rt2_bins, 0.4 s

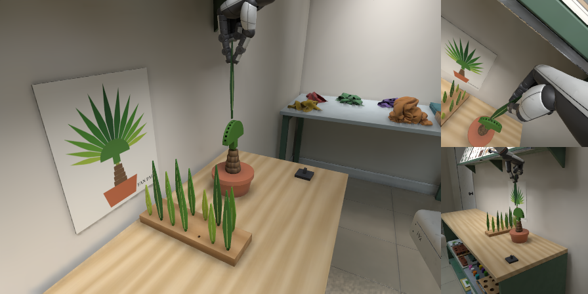R 661 -275 1256, 11 2 -99, 97 -23 11, 0, tips 22 55 176, 24 75 178, 9 64 89, -14 61 79, -31 60 72. Base. Camera 490 480 1315, 24 -88 -40, -96 -26 -1

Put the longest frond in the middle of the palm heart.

0 125 111 123 125 124 106 255 128 128 128 128 128 128 128 128 128 128 128 128 128 128 128 128 128 128
